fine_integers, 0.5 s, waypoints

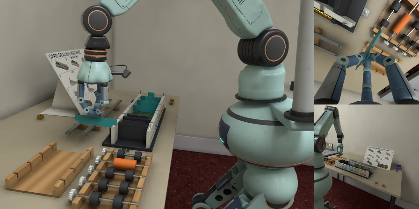R 467 219 142, 2 0 -100, 1 100 0, 0, tips 0 -9 146, 6 5 144, -5 4 146. Base. Camera 222 853 368, 10 -96 -28, -99 -12 7
46670,21938,14158,129,31264,-46,0,0,-878,14599,561,451,14448,-495,435,14557,0,0,0

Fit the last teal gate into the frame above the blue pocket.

39939,4000,17025,249,31289,-483,1781,0,1180,13345,-1609,-921,12701,1839,-1061,12613,5,-20,0
